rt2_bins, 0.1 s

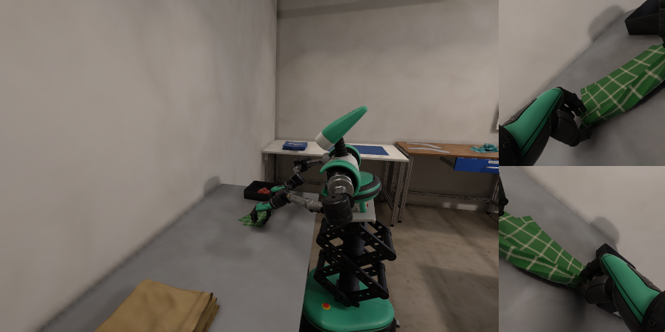R 436 66 34, 18 0 -98, 98 -2 18, 0, tips 13 48 120, 19 59 125, 4 57 124, -12 53 122, -28 55 109. L 440 285 32, 19 0 -98, -98 4 -19, 30, tips 15 -24 125, 21 -70 125, 4 -69 125, -13 -70 122, -27 -72 110. Base. Camera 23 1377 681, 38 -88 -29, -92 -40 -1

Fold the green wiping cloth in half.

0 128 128 128 128 128 128 255 128 128 128 128 128 128 128 128 128 128 128 128 128 128 128 128 128 130 128 128 128 174 128 128 128 128 128 128 128 128 128 128 128 128 128 128 128 128 128 128
